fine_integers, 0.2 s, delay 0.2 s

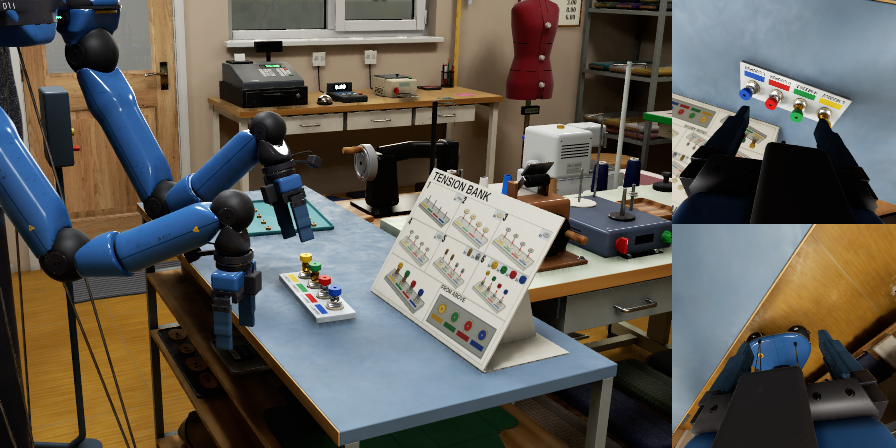R 556 -139 47, 0 0 -100, 0 -100 0, 94. L 576 147 146, 29 -4 -96, -62 75 -22, 94. Base. Camera 1086 -1371 652, -26 92 -29, 96 27 1
55568,-13941,4711,31415,-1,-7,9400,57598,14707,14603,-10067,26893,-2086,9400,0,0,0

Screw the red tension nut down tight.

done
